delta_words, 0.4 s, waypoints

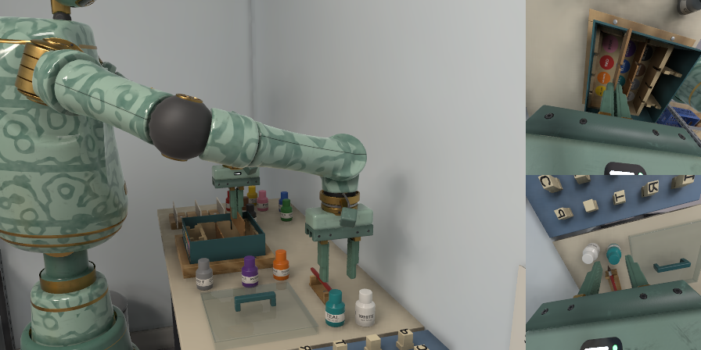R 129 392 837, -1 100 -1, -97 -1 -25, 42. L -72 391 1190, 0 100 0, -97 0 -25, 2. Base. Camera 1299, 0 24 97, 100 2 0

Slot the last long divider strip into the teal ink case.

R right 0 L down 3 tipaway 0 close 2 B500500500
